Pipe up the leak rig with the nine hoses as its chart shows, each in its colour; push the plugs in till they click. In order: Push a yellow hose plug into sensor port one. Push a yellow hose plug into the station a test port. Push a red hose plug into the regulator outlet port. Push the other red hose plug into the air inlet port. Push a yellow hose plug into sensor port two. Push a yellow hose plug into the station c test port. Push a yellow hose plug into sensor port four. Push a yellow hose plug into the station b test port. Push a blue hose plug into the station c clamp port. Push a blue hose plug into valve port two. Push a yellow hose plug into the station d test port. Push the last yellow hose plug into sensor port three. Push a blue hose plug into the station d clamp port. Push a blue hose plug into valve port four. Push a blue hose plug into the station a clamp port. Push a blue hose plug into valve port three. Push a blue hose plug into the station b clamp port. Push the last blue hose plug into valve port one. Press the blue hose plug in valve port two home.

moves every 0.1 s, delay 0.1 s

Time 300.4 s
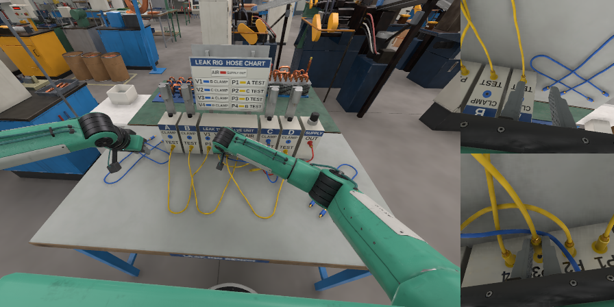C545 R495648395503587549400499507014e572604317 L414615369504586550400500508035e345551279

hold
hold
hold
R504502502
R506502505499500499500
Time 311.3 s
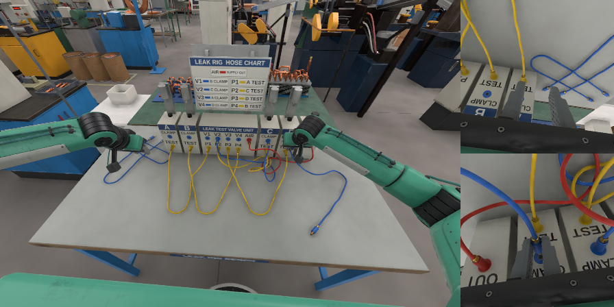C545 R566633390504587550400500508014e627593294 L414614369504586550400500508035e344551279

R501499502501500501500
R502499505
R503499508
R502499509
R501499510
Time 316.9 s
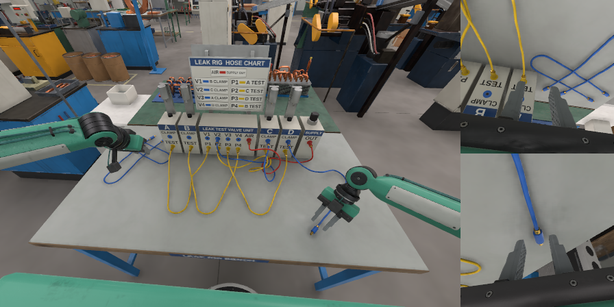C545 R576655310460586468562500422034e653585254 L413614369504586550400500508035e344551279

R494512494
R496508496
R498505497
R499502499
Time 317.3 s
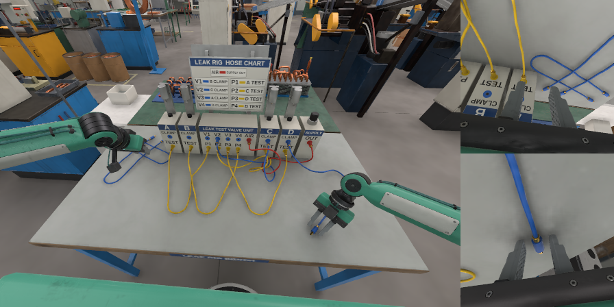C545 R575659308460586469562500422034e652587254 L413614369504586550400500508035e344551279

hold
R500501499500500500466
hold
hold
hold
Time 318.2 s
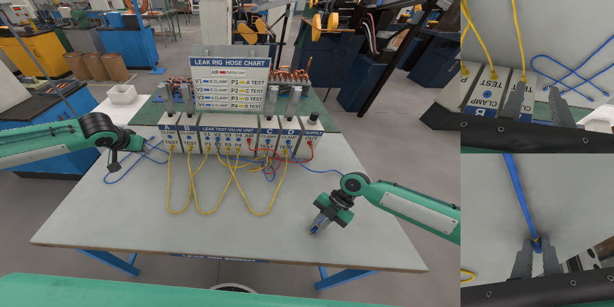C545 R574657308460586468562499422014e653586254 L414614369504586550400500508035e344551279

R500476498
R500480499
R500487500
R500494499
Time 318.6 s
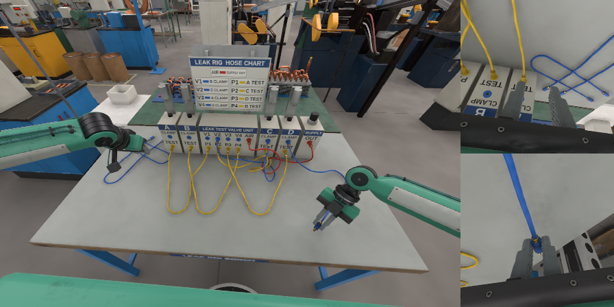C545 R574648308460586468562500422014e654584254 L413614369504586550400500508035e344551279

hold
hold
R495498504500504500500
R489496511500509500500
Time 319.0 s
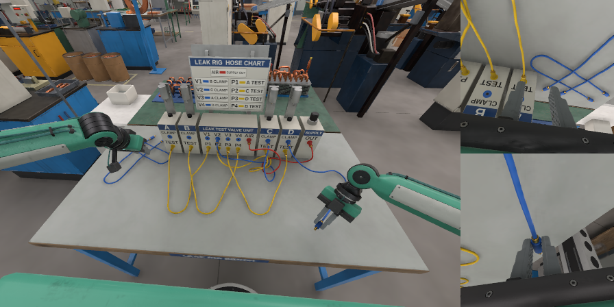C545 R574648308460586468562499421014e653584254 L413614369504586550400500508035e344551279

R481492520500516500500e496503512
R474489528501523500500
R466486536501530500500
R462485541500535501500
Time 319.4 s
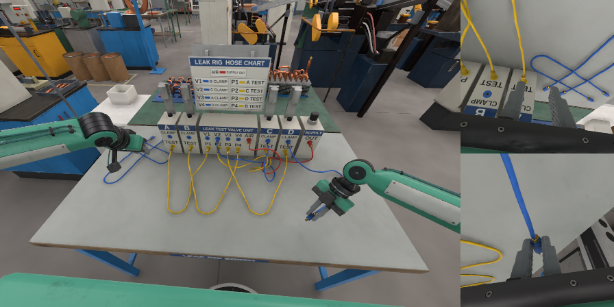C545 R564644320453586483533499406014e651586260 L413614369504586550400500508035e344551279

R460484544500536501500
R461484545501537500500
R461483545501537500500
R462484545501537500500
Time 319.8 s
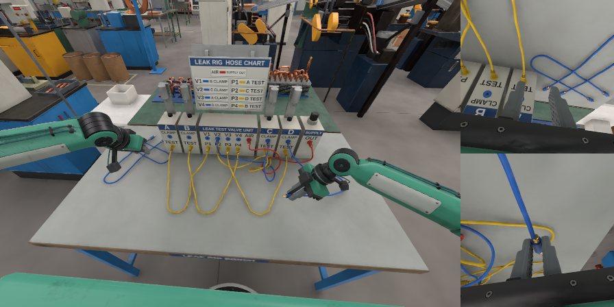C545 R549638337450586506488499401014e644591272 L413614369504586550400500508035e344551279

R463484545501537500500
R463484544501537500500
R464485544501537500500
R464486544500537500500e453509546
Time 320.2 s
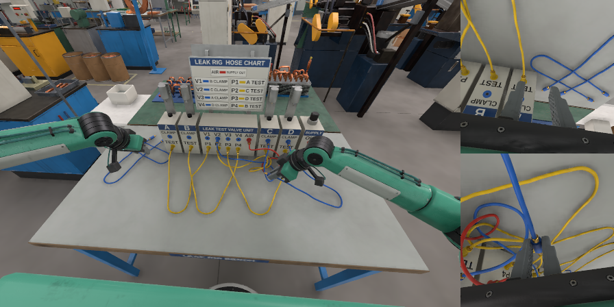C545 R534632356459586530440500420014e630596289 L414614369504586550400500508035e344551279

R465489544500537500500
R465491543501538500500
R466494542501538499500
R467497541500536499500
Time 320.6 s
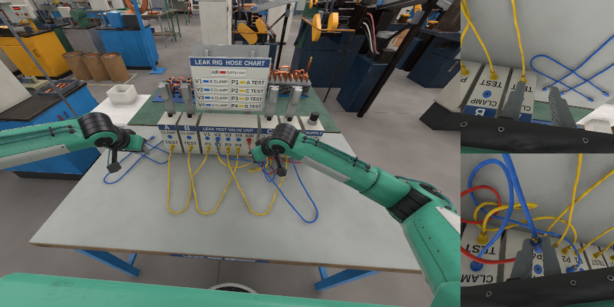C545 R519628374480586547408499462014e607600307 L414615369504586550400500508035e344551279

R472501537500531500500
R479506531501525500500
R488508524501517499500
R494509518501509499500
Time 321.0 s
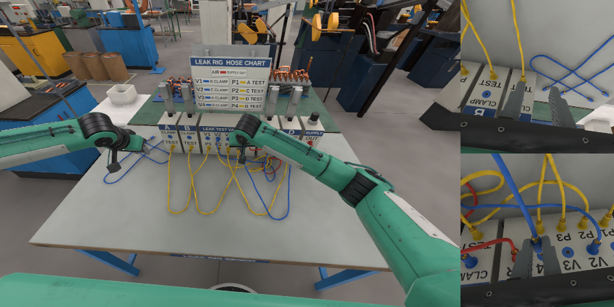C545 R508630390502586550400500504014e586600316 L414615369504586550400500508035e345551279

R500508512500504500500
R501506508e495497503
R502503505e498497502
R502500502
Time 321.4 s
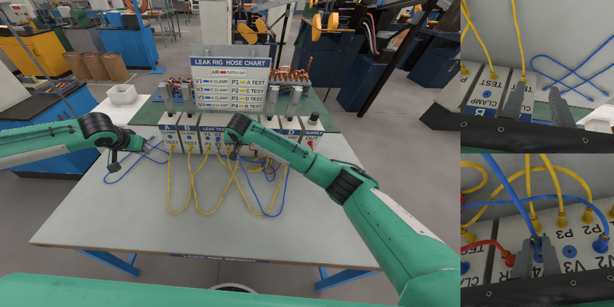C545 R507632395504586550400500508014e583599317 L414614369504586550400500508035e344551279

hold
hold
R501499499
hold
R501499499
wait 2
R503498501500501500500
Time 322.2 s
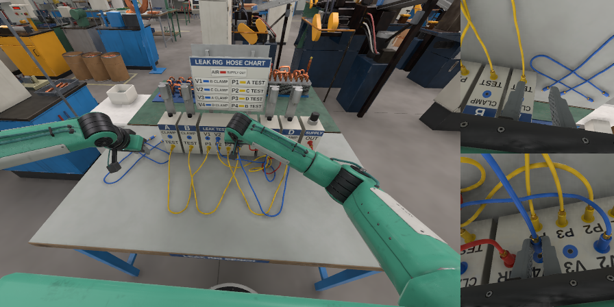C545 R508633395504586550400500508014e583600317 L414614369504586550400500508035e344551279

R504498504
R503498506500501500500
R501498506
R501498508
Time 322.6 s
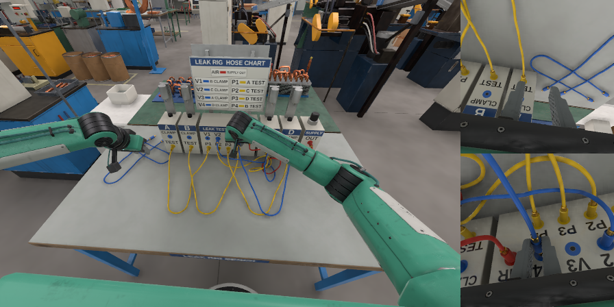C545 R509632397504587550400500509014e582599317 L414614369504586550400500508035e344551279

R501498509
R503499511
R503499512
R503499510
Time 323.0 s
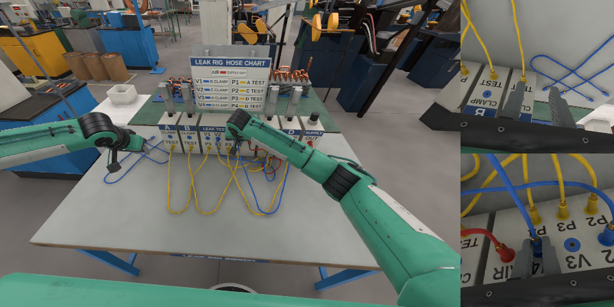C545 R508632401504587549400500509014e580598319 L414614369504586550400500508035e344551279

hold
R502499501
R502499496
hold
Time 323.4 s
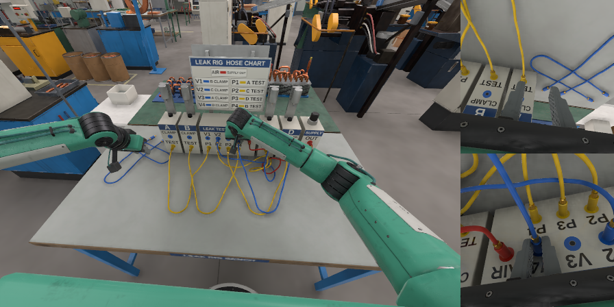C545 R509632401504587550400500509014e581598318 L414615369504586550400500508035e345551279

R502498495
R502498496
R502498496500501499500
hold
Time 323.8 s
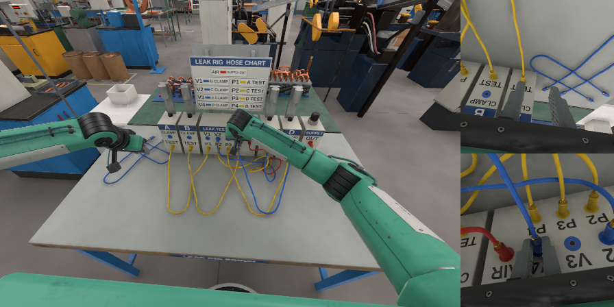C545 R509632400504586551400500509014e581598317 L414615369504586550400500508035e345551278

hold
R502498497500500500500
R502499498500500500516
R502499499
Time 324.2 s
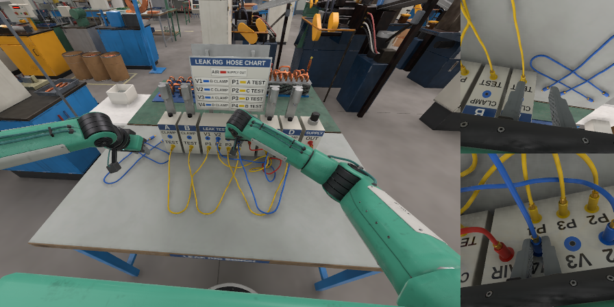C545 R509633400504586551400500508015e581598317 L414614369504586550400500508035e345551278

hold
hold
R500498499
R500494496
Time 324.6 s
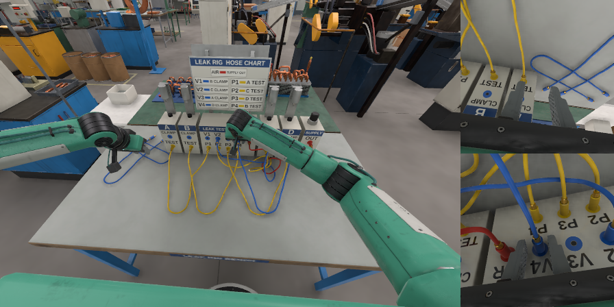C545 R509632401505586551400500509030e581598318 L414614369504586550400500508035e344551279

R500488491
R501483483
R499479475
R498480466e510497499
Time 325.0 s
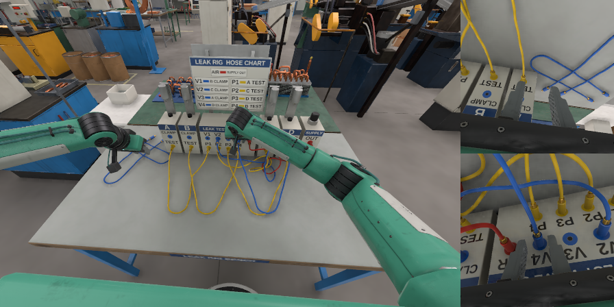C545 R508626395505586551400500509030e583598318 L414614369504586550400500508035e344551279

R498484458
R498490452
R497496448
R498499452
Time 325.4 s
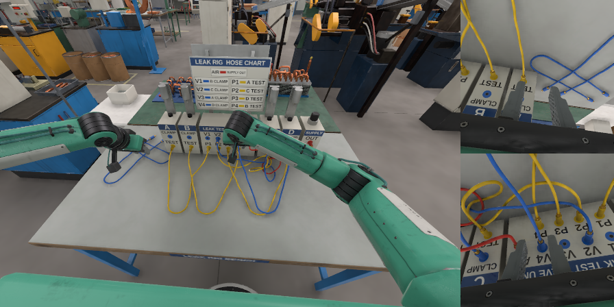C545 R507621376504586551400500509030e588600315 L414614369504586550400500508035e344551279

R498500458e504508495
R499500470
R500500480
R500500489
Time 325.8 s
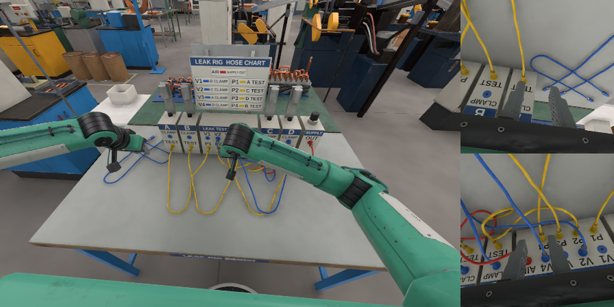C545 R506621363504586551400500509030e590602314 L414614369504586550400500508035e344551279

hold
hold
hold
B503503500
B512512500
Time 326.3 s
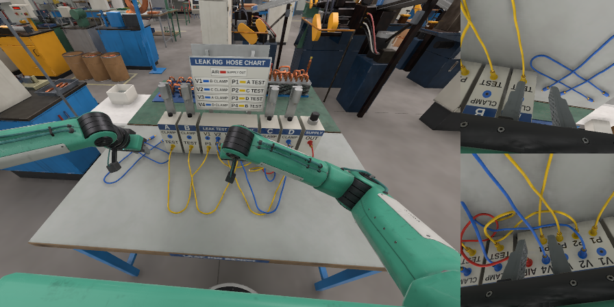C545 R506621362505586551400500509030e589603314 L414614369504586550400500508035e344551279

B522523500
B528529499
R497501503500500499500 B526528499
B519520500
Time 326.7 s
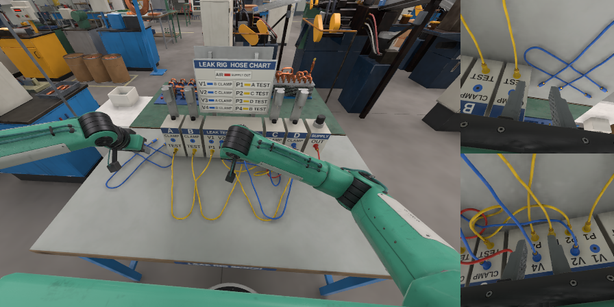C545 R506622362505586551400501509030e590602312 L414615369504587550400500508035e345551278

hold
hold
hold
hold
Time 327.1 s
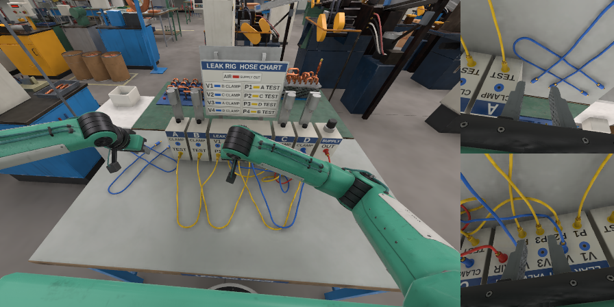C545 R506621362505586551400500509030e590602313 L414614369504586551400500508035e344551279

hold
hold
hold
hold
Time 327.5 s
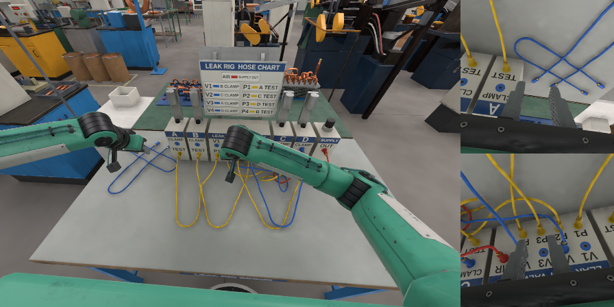C545 R506621362505586551400501509030e590602313 L414615369504586550400500508035e345551278

R502499498
hold
R501499499500500500504
R507498498 L500501504501502500500
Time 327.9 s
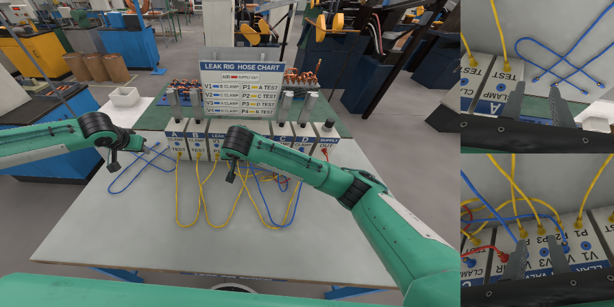C545 R506621362505586551400500509030e589603314 L414614369504586550400500508035e344551279

R515498496 L499504511502504500500
R528497493 L498508523503508500500
R540496491 L497513535504512499500
R553495490 L495518546505515499500
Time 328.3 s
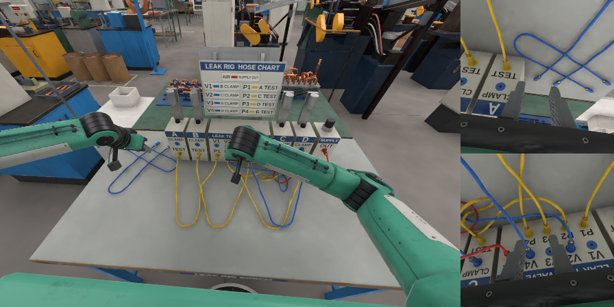C545 R516620360505586551400500509034e599603310 L413618379510584553402500519035e346552282

R562495488e556493472 L494522553506518498500e514504528
R566494486499499500500e560489466 L494526554506518498500e517506532
R567494486e559488460 L494529552506517498500e520512533
R567494485e556486456 L496535545506514498500e521520533
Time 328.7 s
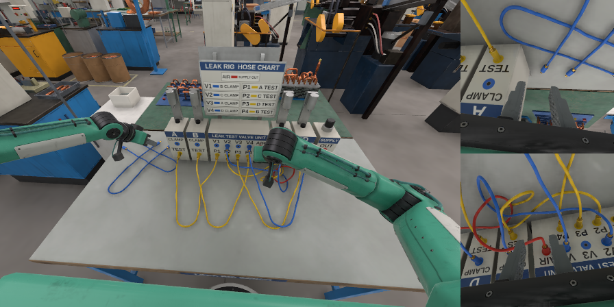C545 R542618355504586551400500508034e622599295 L410629400526580554410500543035e352555294

R566494486e553483452 L498538539505511498500e522526531
R566494486e550479448 L501536530503508498500e522528527
R566494486 L503532522502505499500e520526522
R567494486 L504522514e515519515
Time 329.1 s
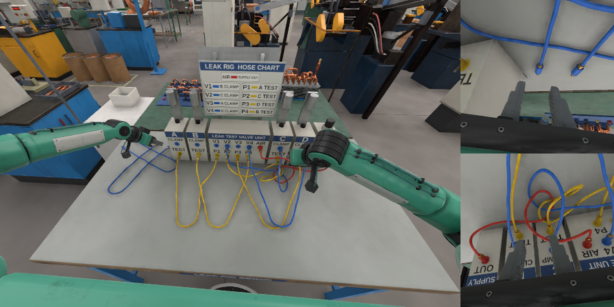C545 R566617350504586551400500508034e644591273 L409643413534577553416501554035e360565304

R566494486 L504513508501501500500e511513511
R560494487499499501500 L502504503
R552495488 L501502500
R539496492500500500500
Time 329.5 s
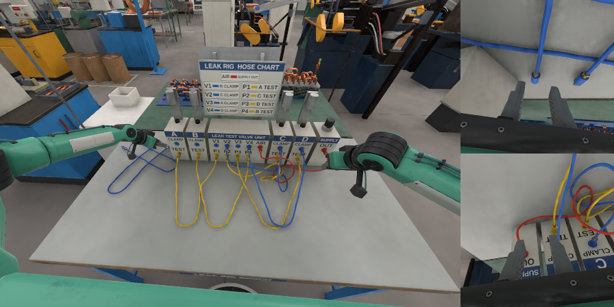C545 R591614345503587550400499507034e656577249 L410648417535577553417500555035e362568306

R525497494
R513499497
hold
hold
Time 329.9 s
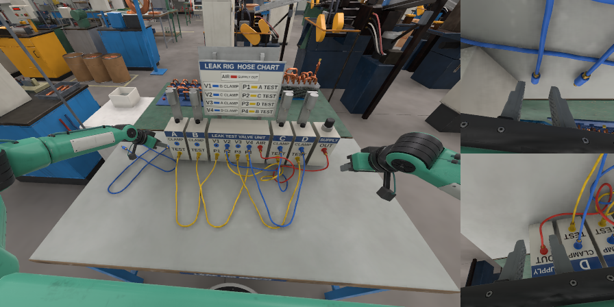C545 R601614343503587550400500507034e658572243 L410648417535577554416500555035e363568307

hold
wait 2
R499499499 L499498499
hold
R499499499
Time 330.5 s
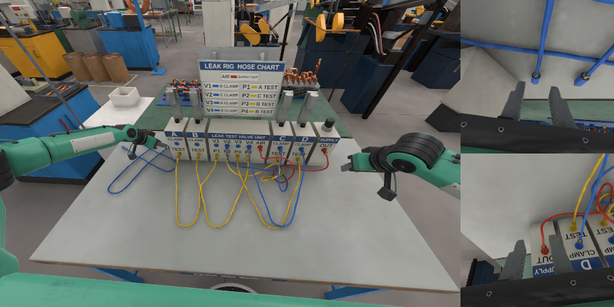C545 R601614343503587550400500507034e658572243 L410648417535577554416500555035e362568307

hold
hold
L499501496497500502481
L498503494494499504500
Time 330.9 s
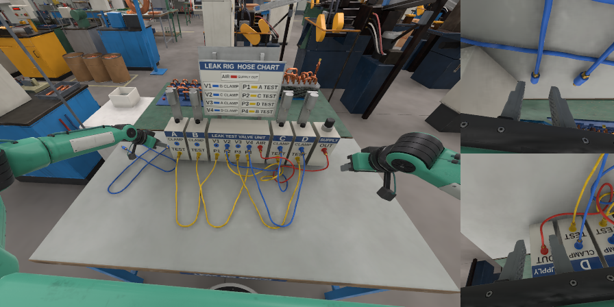C545 R601614343503587550400500507034e658573243 L410648416534578552416500555025e363568307

L498505491489499507500
L497506489486499509500
L496508489486499509500
L497510492488499508500
